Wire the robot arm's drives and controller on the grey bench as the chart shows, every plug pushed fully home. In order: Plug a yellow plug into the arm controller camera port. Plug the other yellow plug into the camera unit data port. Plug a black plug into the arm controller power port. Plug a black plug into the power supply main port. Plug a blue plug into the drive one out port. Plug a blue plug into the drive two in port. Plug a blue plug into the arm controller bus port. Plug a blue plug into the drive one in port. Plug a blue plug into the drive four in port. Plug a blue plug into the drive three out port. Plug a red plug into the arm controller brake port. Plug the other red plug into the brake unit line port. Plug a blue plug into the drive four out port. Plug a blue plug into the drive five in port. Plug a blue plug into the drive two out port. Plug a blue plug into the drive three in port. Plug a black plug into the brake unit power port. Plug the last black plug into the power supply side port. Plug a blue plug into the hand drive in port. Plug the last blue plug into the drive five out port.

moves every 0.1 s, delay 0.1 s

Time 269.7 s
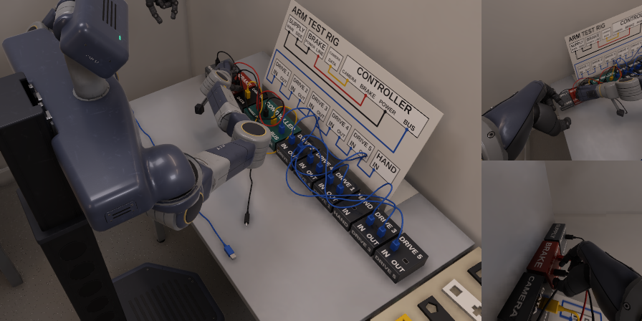C548 R492764571561567543448494585014t515526624i515568626m506543573r490540564l479539559e501715455 L441701572518594471415500447015t515474624i516432625m506456574r490460566l479461559e359704542

R491487493e505493499
R488478490501500500500
R487472489503502501500
R487465488506505504500
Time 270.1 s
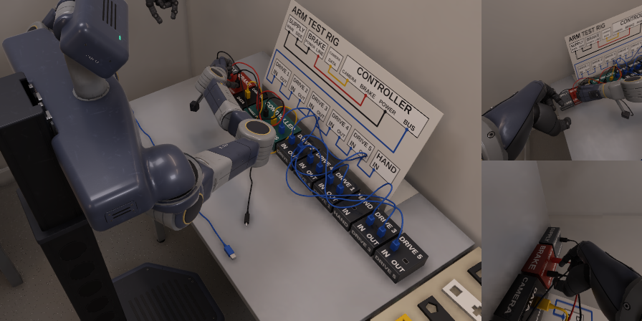C548 R488757568561566543448493585014t515526624i515568626m506543574r490540565l479539559e503713454 L441701572518594471415500447015t515474624i516432625m506456574r490460566l479461559e359704542

R487460487510508507500
R491462483512509508500e509503491
R497468476512509508500
R502473470512509509500 L505503489499501499500
